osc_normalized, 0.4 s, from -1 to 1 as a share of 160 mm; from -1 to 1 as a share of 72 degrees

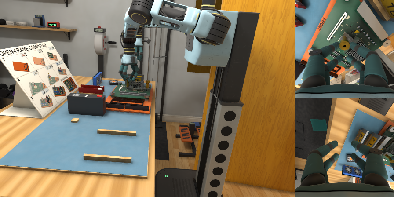R 399 -322 168, 0 1 -100, -34 94 1, 30, tips 19 -23 131, 19 23 131, -19 23 131, -19 -23 131. L 410 -53 100, -5 7 -100, -79 -61 0, 20, tips 19 18 131, 19 -19 131, -19 -12 130, -19 12 129. Base. Camera 289 1030 396, 1 -94 -35, -100 -4 6

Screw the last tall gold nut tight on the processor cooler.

[0.000, 0.000, 0.000, 0.000, 0.000, 0.000, 0.46, 0.000, 0.000, 0.000, 0.000, 0.000, 0.000, 0.000, 0.000, 0.000, 0.000, 0.000, 0.000, 0.097, 0.001, 0.000, 0.000, -0.001, -0.704, 0.92, 0.000, -0.020, -0.005, 0.000, 0.022, -0.008, 0.000, 0.016, -0.007, 0.000, -0.013, -0.007, 0.000, 0.000, 0.000]
